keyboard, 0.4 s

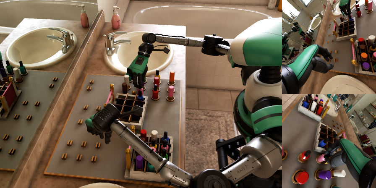R -9 881 1138, -3 100 -4, -48 -5 -88, 6, tips 15 35 124, 24 55 125, 7 57 125, -10 41 57, -22 41 51. L -125 768 696, 0 100 1, 39 1 -92, 14, tips 15 -32 124, 24 -61 125, 6 -61 126, -10 -40 66, -21 -40 59. Base. Camera 972, 0 64 77, 100 1 0

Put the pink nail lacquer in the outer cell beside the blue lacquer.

R> r65 s7 e2 x6 thumb 0 2 -1 index 0 -1 0 middle 0 -1 0 ring 0 1 -1 L> x1
